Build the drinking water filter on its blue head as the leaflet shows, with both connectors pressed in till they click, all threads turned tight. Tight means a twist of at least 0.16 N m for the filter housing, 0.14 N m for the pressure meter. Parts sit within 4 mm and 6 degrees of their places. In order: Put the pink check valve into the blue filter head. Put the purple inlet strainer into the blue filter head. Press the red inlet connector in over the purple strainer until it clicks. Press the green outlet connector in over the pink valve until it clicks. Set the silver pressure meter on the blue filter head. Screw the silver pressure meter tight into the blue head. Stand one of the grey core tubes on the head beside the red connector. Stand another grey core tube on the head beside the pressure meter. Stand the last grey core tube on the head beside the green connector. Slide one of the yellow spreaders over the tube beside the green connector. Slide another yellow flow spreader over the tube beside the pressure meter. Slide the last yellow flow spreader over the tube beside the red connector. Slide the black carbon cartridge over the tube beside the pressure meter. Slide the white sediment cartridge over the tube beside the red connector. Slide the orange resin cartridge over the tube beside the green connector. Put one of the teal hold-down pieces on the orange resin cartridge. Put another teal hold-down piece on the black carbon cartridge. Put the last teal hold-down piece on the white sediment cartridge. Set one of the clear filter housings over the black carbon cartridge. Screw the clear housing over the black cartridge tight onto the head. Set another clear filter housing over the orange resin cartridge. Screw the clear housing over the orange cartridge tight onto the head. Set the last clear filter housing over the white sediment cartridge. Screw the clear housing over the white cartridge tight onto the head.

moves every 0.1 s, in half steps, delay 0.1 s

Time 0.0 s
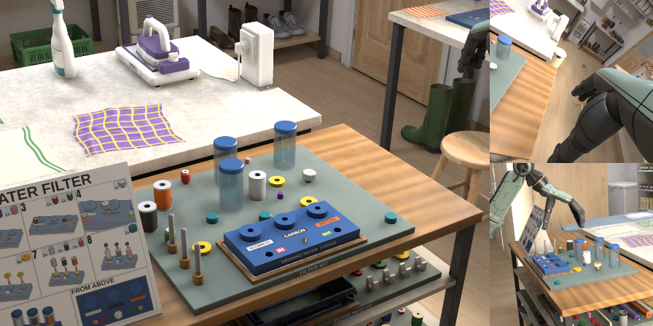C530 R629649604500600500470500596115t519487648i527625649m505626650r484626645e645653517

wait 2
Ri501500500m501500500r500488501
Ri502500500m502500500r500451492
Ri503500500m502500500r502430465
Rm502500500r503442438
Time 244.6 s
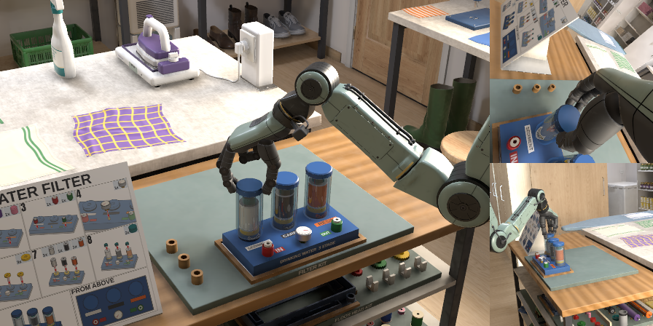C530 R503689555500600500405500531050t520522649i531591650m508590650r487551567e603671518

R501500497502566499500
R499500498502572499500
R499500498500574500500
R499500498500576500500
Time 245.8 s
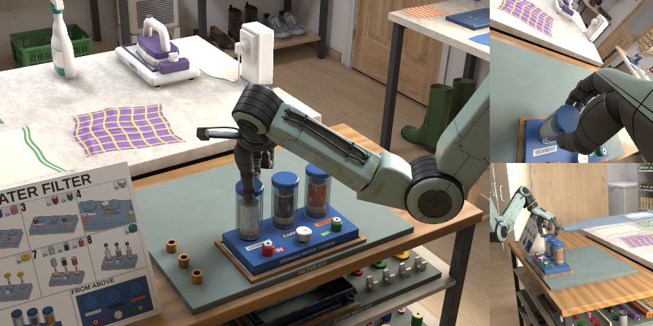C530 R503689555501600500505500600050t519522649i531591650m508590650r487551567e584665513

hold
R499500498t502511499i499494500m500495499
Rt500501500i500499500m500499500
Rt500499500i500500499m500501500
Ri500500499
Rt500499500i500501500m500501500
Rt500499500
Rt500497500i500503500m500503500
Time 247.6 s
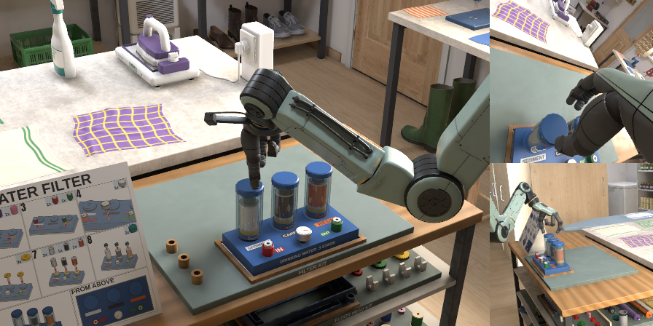C530 R508683561500600504505496600063t519515649i531597650m508597650r487548579e586666515

R498512504
R478508490502498499500
R466508490502494499500
R462508500502492499500t503500500
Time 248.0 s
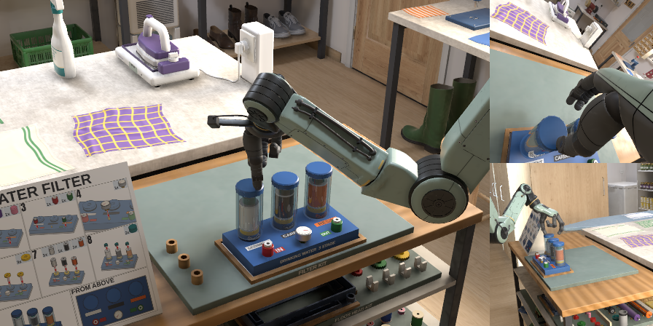C530 R505684561500600505503495600063t517515648i531597650m508597650r487548580e585665514

R462508511500490500500
R468508520500488500500t504501500
R477508528502486499500t505502501
R488508531503486501500
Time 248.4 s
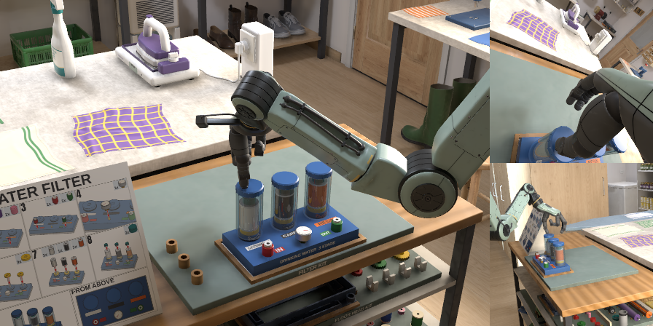C530 R498684565500600504493496600066t519512648i531597650m508597650r487548580e581664517

R497508530503488501500t503504501
R506508529503488501500
R513508525503486501500t501506500
R522508517503486501500t499506500
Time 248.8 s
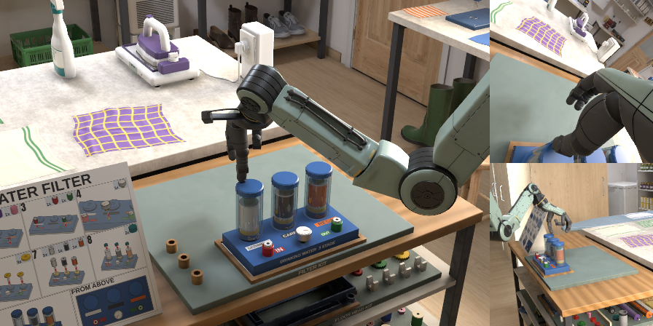C530 R499684571499600504483496599065t523513649i531597650m508597650r487548580e584665519

R528508507502488499500
R528508497502488499500t496504499
R525508487502486499500t495501499
R520508478502486499500t494499499
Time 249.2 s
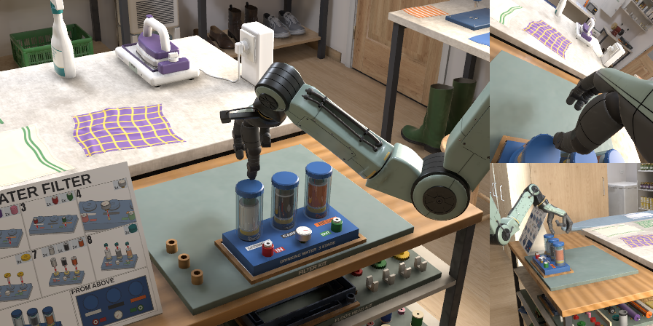C530 R504685571498600504475496597058t524520649i531597650m508597650r487548580e589667518

R511508472502486499500t494497500
R502506468502486499500t495495500
R492506465502486499500t497493501
R482508467502486499500t499492501
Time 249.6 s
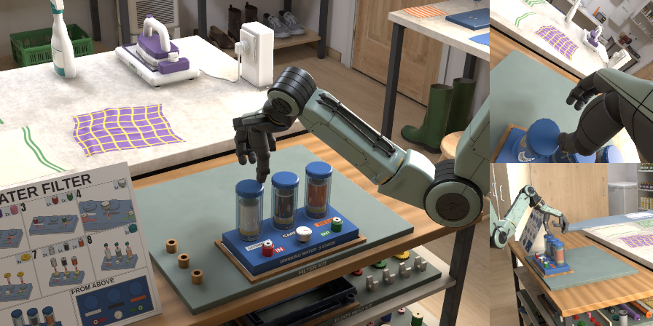C530 R505685565498600504465495593057t516521648i531597650m508597650r487548580e594669516

R472508473500486500500t501491501
R468508482500486500500t503493501
R464508492500486500500t505494501
R462508500500486500500t506496501
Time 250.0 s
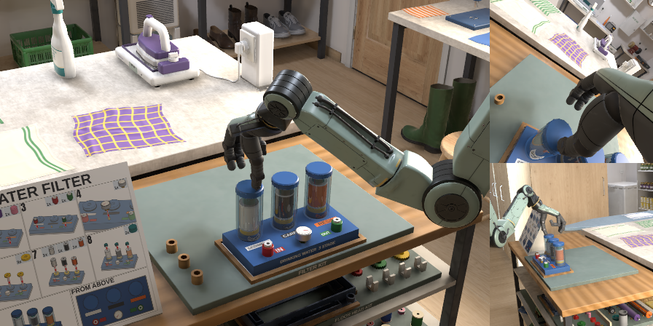C530 R499685561498600504455496589066t515512649i531597650m508597650r487548580e592668516

R466508509500488500500t507499500
R471508518501488502500
R480508524501486502500t506504500
R489506528503486501500t504506500
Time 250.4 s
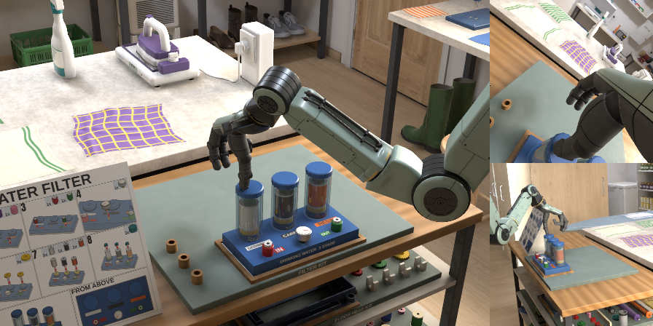C530 R493685564498600503446497584070t521508649i531597650m508597650r487548580e588667518

R500506531504488502500t502507500
R510506527502488503500t499508500
R519506519501488502500t498508500
R523506511503486501500t496506500
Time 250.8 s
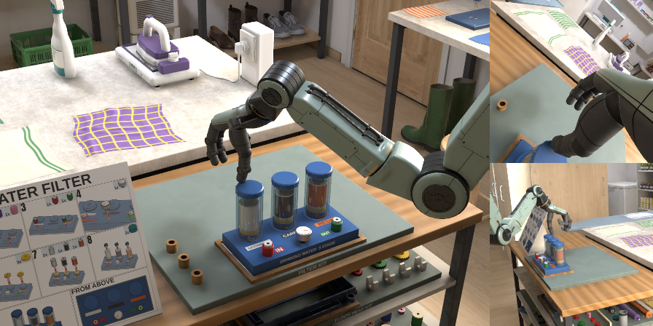C530 R494685569497600503438496579064t525514649i531597650m508597650r487548580e590667520

R527508502503486501500t495504500
R528508492500486500500t494502500
R524508483500486500500t494499500
R519508474502486499500t494497500
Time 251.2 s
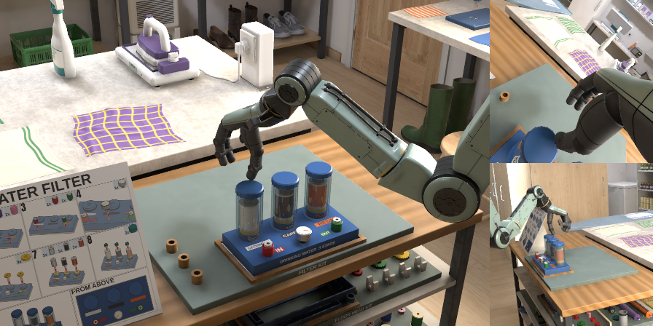C530 R499685568496600503431495572057t521521648i531597650m508597650r487548580e596669519

R511508468502486499500t496495500
R501508464500486500500t497493501
R490508464500486500500t500492501
R480508468500486500500t502492501
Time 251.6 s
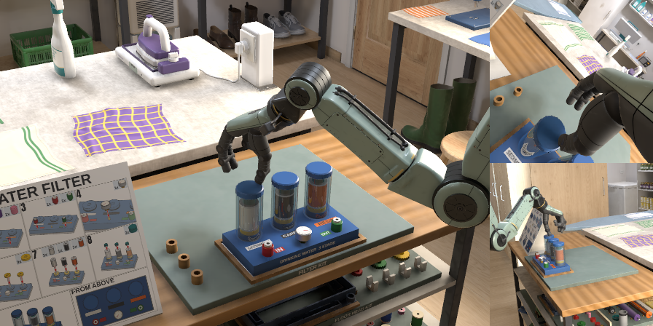C530 R500685561496600503424495564060t514518648i531597650m508597650r487548580e599670517

R472508473500486500500t504493500
R465508482500486500500t505495500
R464508492500488500500t506498500
R465508500500488500500t506501501
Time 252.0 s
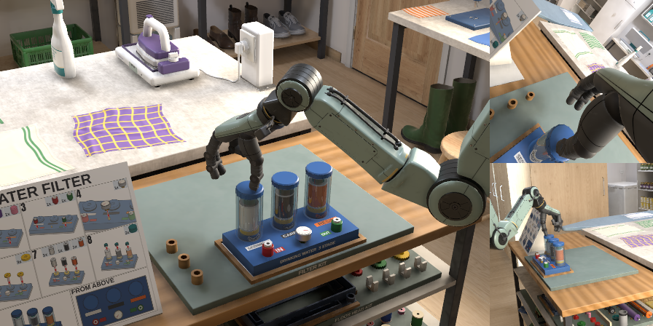C530 R493686558497600503417496556069t516509648i531597650m508597650r487548580e595669518

R469508510499486503500t506504501
R477508519499486503500t505506501
R484508527501488502500t503508500
R493508528501488502500t500509500
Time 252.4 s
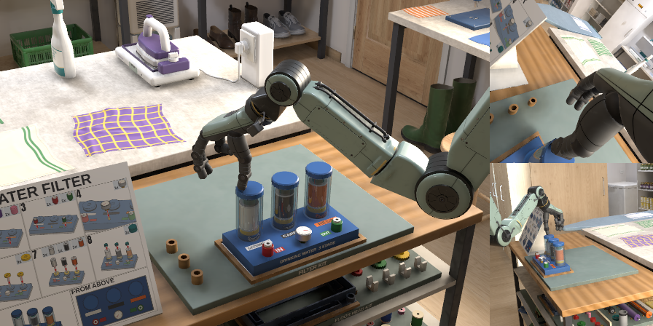C530 R488686561497600502412496547068t524510649i531597650m508597650r487548580e591667521

R505508527502486503500t498508500
R514506522502486503500t497507500
R522508517501486502500t495506500
R526508508501486502500t494503499
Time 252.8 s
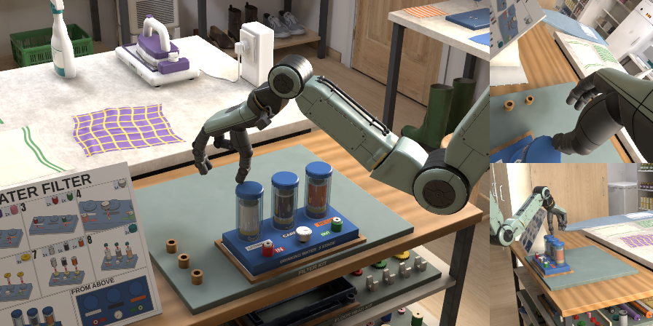C530 R491686565496600501408496538060t525518649i531597650m508597650r487548580e592667524

R529508498501486502500t493501499
R529508489500488500500t494498500
R525508480t495495500
R519508474t496493501
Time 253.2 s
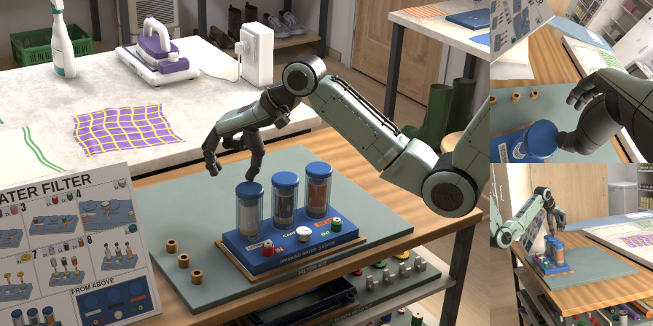C530 R496686564495600501405495531056t517522648i531597650m508597650r487548580e597669523

R512508469t499492501
R502508466t501491501
R491508466500498500500t503492500
R480508472t505494500
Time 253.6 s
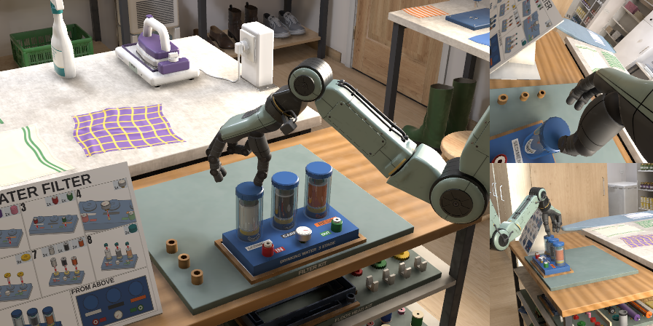C530 R497686557496600502405495530063t514515648i531597650m508597650r487548580e599670520

R474508481
R483502487t506499501
R503492493499500498500t506501501
R526488500498502497500t505502501
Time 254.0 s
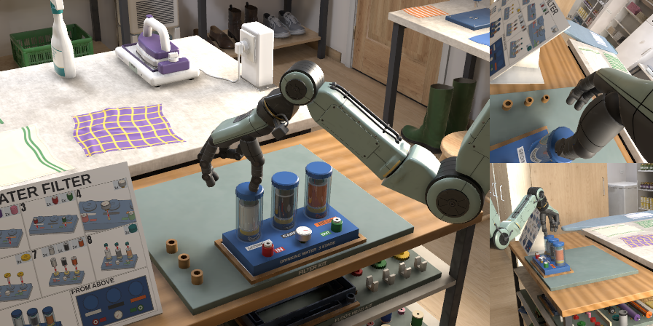C530 R494686554497600501405497530067t520511649i531597650m508597650r487548580e597669520

R550494505497502495500t501503500
R550512505499500494500t499503500
R527530502t498503500
R506534501i500498500m500498500
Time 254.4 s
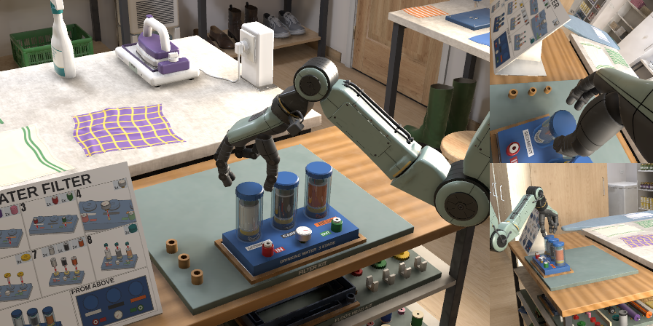C530 R503688555500600500405500531064t520514649i531597650m508597650r487548580e602671519

R498524501i499499500
R498510501t500511499i499494500m500494499r500501498
R500502500t500502500i500499500m500499500r500501500
Rr500500501
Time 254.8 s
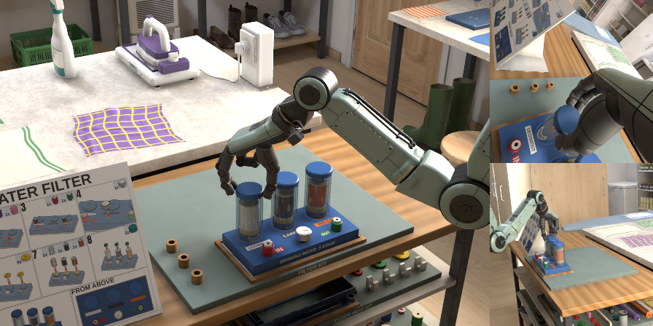C530 R503691555500600500405500531055t520519649i530593650m508593650r487549579e603671518

Ri500498500m500498500
Ri500495500m500495500
Rm500495500
Ri500501500m500499500
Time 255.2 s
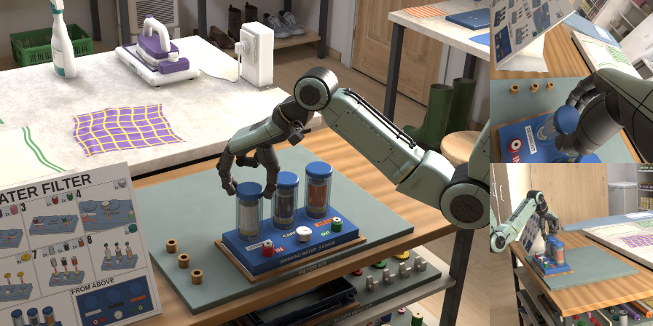C530 R503691555500600500405500531055t519517649i531591650m508591650r487548580e603671518

Rt501512499i500496500m500496499r500500498
Rt501524496i499490498m500490497r500500496
Rt502533492i498484497m499485495
Rr500500496
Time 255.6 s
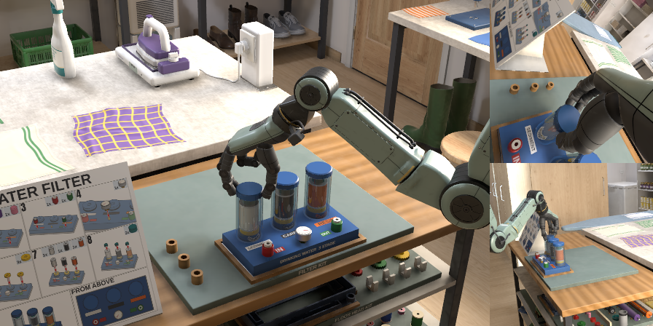C530 R503691555500600500405500531050t519521649i531590650m508590650r487548577e603671518

Rt503532492i498482497m499483495r500500497
Rr500500497
Rr500501497
hold
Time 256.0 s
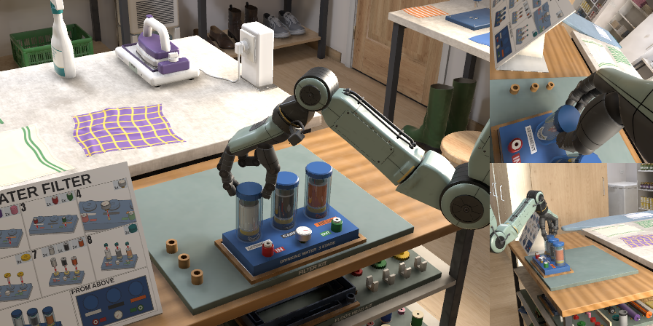C530 R503691555500600500405500531050t519521649i530590650m508590649r487549573e603671518

Rr500501497
R500500500500510500500
R500500500500530500500r500501497
R500500500500544500500
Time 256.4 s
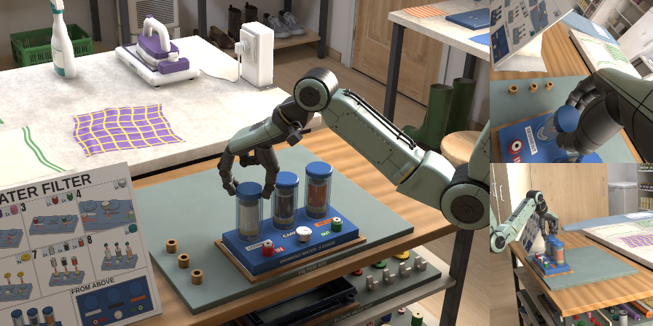C530 R503691555500600500408500540050t519521649i530590650m508590649r487550569e603672517

R500500500500548500500
R500500500500548500500r500501499
R500500500500548500500
R503498501502544499500
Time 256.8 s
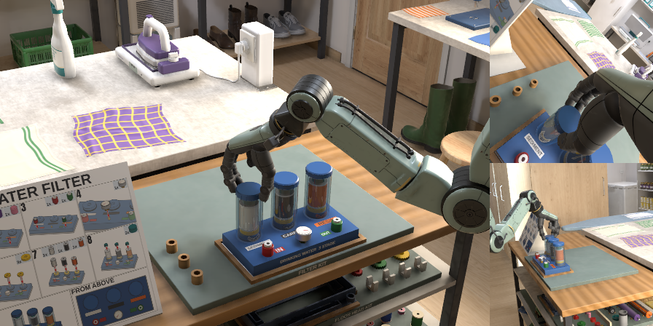C530 R503691555500600499429500570050t516521649i531589650m508590650r487551568e602671515

R503498501502530499500
R503498501500520500500t508533492i498484496
R503498501500518500500
R503498501500494500500t512533493m499482495
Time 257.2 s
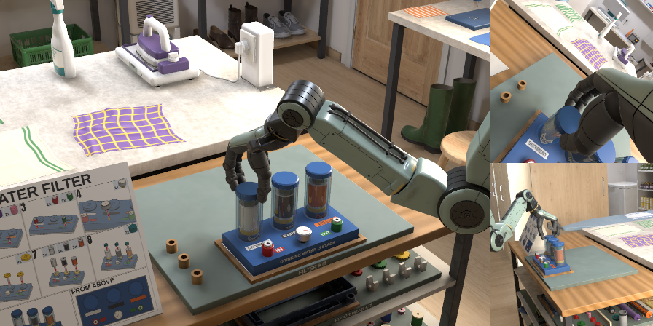C530 R502691555499600500442500582049t512521648i532588650m508591650r487551568e600671514

hold
Rt513533492
hold
hold
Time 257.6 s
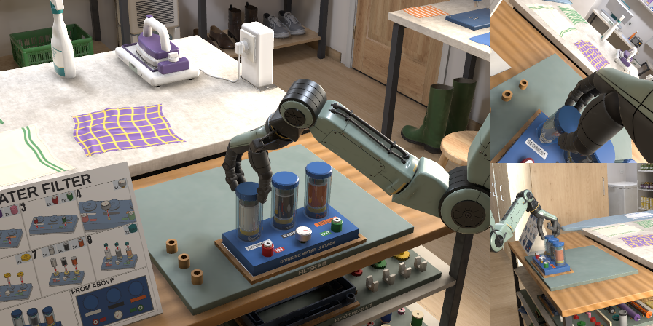C530 R503691555499600500437500578050t516521649i532589650m508591650r487551568e601671514

Rt506517498i498492499m499491498
Rt499500500i500499500m500499500
Rt500499500i500501500m500501500
hold
Rt501500500i500501500
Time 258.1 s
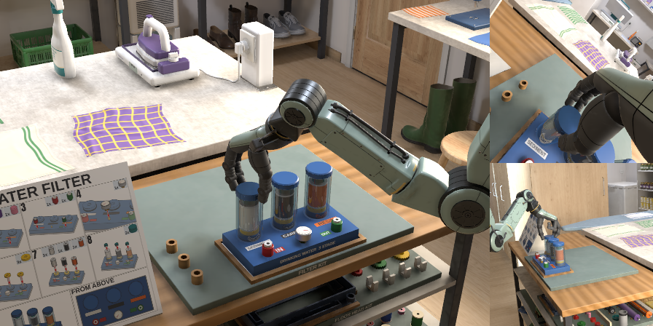C530 R503691555499600500438500578054t515519649i532591650m508593650r487551568e601671514

Rt501500500i500501500m500501500
Rt501495500i500505500m500505500r500500501
R500500500t503493500i499508500m500508500r500498505
Rt503496500i499505500m500505500r500499506
Rt503500500m500500499r500499506
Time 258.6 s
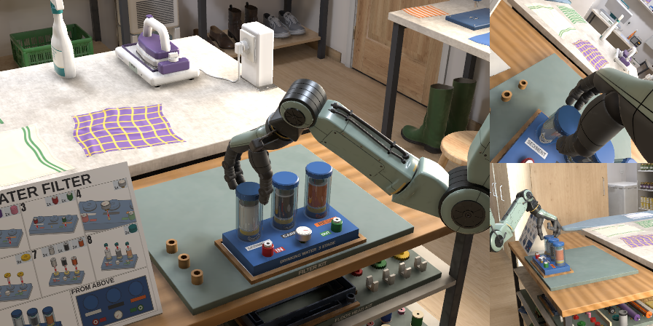C530 R503691555499600500438500578066t518513649i531598650m508599650r487550572e600671514

R500490500t501501500m500499500r500499506
R500474500m500499500r500499505
R500456500t501499500i500502500m500501500r500499504
R500442500
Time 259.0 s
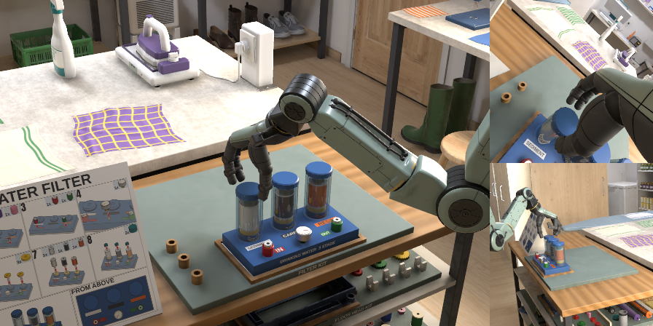C530 R503685555499600500438499578065t519514649i531598650m508598650r487549579e598670515

R500438500t500498500i500502500m500502500
R500444500
R500456500i500501500
R500468500t500499500m500501500
